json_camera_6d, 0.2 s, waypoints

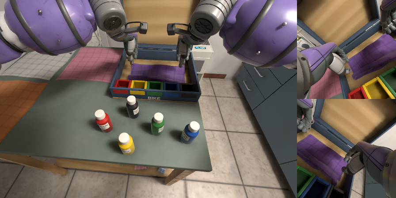R 123 -146 486, 0 62 79, 3 -79 62, 21, tips 15 29 124, 21 65 125, 4 65 125, -13 65 121. L -62 -159 496, 0 61 79, -14 78 -61, 21, tips 15 -29 124, 21 -64 125, 4 -65 126, -13 -65 122. Base. Head 5 52. Camera 393, 0 -62 -79
{"right": {"position": [0.123, -0.146, 0.486], "rotation": [-1.000, -0.022, 0.022, 0.031, -0.787, 0.616], "gripper": 0.021, "thumb": [0.015, 0.029, 0.124], "index": [0.021, 0.065, 0.125], "middle": [0.004, 0.065, 0.125], "ring": [-0.013, 0.065, 0.121]}, "left": {"position": [-0.062, -0.159, 0.496], "rotation": [0.990, 0.106, -0.088, -0.138, 0.782, -0.608], "gripper": 0.021, "thumb": [0.015, -0.029, 0.124], "index": [0.021, -0.064, 0.125], "middle": [0.004, -0.065, 0.126], "ring": [-0.013, -0.065, 0.122]}, "base": [0.000, 0.000, 0.000], "head": [0.088, 0.907]}

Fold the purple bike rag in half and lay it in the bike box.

{"right": {"position": [0.123, -0.150, 0.481], "rotation": [-1.000, -0.022, 0.021, 0.030, -0.795, 0.606], "gripper": 0.021, "thumb": [0.015, 0.029, 0.124], "index": [0.021, 0.065, 0.125], "middle": [0.004, 0.064, 0.125], "ring": [-0.013, 0.065, 0.121]}, "left": {"position": [-0.062, -0.163, 0.491], "rotation": [0.991, 0.106, -0.087, -0.137, 0.782, -0.608], "gripper": 0.022, "thumb": [0.015, -0.028, 0.124], "index": [0.021, -0.064, 0.126], "middle": [0.004, -0.066, 0.125], "ring": [-0.013, -0.065, 0.122]}, "base": [0.000, 0.000, 0.000], "head": [0.089, 0.907]}
